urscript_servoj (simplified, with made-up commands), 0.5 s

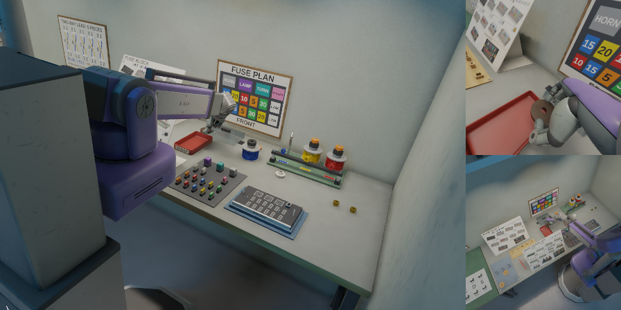R joints -1 73 59 41 -52 -37, 630 133 73, -16 34 -93, 91 42 0, 18, tips 17 21 106, 17 75 105, 7 33 70, -8 29 64, -17 31 56. Torso joints 689. Base. Camera -396 -541 656, 77 40 -49, 50 -86 10
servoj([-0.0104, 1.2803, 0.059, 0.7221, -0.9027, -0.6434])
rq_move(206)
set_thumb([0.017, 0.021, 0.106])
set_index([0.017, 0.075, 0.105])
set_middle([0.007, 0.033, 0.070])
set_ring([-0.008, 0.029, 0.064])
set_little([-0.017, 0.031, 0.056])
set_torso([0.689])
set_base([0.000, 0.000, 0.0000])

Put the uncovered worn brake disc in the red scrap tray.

servoj([-0.0837, 1.2467, 0.075, 0.7866, -0.9742, -0.7897])
rq_move(247)
set_thumb([0.018, 0.035, 0.102])
set_index([0.019, 0.060, 0.099])
set_middle([0.007, 0.033, 0.069])
set_ring([-0.009, 0.029, 0.063])
set_little([-0.016, 0.031, 0.057])
set_base([0.000, 0.000, 0.0001])
